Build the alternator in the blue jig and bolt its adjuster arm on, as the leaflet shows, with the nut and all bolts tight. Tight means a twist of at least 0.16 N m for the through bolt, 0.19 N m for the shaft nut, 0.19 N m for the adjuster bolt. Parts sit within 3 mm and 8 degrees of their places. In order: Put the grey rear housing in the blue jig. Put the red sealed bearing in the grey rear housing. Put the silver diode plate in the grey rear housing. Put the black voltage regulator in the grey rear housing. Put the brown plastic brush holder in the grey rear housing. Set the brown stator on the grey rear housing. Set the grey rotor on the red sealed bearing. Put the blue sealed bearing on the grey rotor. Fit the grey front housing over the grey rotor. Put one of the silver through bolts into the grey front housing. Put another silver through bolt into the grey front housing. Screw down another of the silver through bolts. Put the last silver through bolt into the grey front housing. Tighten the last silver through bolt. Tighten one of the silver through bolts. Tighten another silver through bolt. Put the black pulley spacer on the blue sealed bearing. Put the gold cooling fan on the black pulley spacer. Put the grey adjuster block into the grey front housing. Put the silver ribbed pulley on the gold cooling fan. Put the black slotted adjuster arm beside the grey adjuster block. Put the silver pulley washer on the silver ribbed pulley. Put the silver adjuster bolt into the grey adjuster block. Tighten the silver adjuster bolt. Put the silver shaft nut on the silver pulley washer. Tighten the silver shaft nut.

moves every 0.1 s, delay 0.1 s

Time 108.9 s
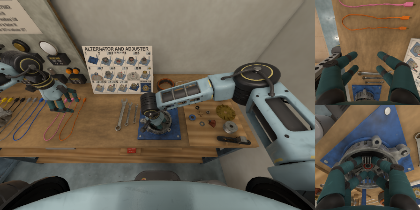C553 R501633316512598517419500558017t519482631i519515631m481507627r481493627e566552303 L398605325500600500500500600044t519530631i519470631m481470631r481530631e375547251 E500554

R500502501i501485494
R500503501i502485494
R500502500501499501500i502485494
R501502500i502485494
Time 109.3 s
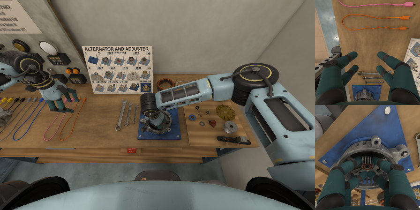C553 R500634316512598517418500557017t519482631i519515631m481507628r481493627e566553303 L398605325500600500500500600044t519530631i519470631m481470631r481530631e375547251 E500554

R501502499i502485494
R501504499i502485494
R501504499i502486494
R501504499i502486494
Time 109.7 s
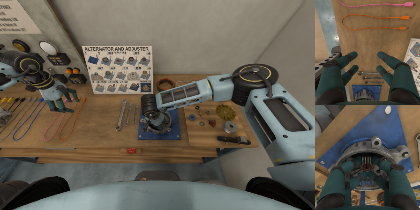C553 R500635316511598518418499557017t519482631i519515631m481507628r481493628e566553303 L398605325500600500500500600044t519530631i519470631m481470631r481530631e375547251 E500554

R501503499i502486494
Ri502485494
Ri502485494
Ri502485494
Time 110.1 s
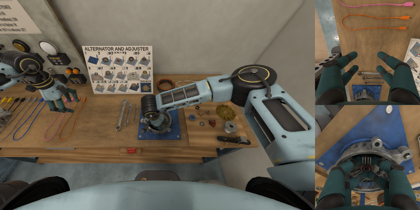C553 R500636316511598518418499557017t519482631i519515631m481507628r481493628e566554303 L398605325500600500500500600044t519530631i519470631m481470631r481530631e375547251 E500554

Ri502485494
Rt499509497i502485494
Ri502485494
R501500499t500507498i502489496m500498499r500502499
Rt500502500i501496499m500499500r500501500
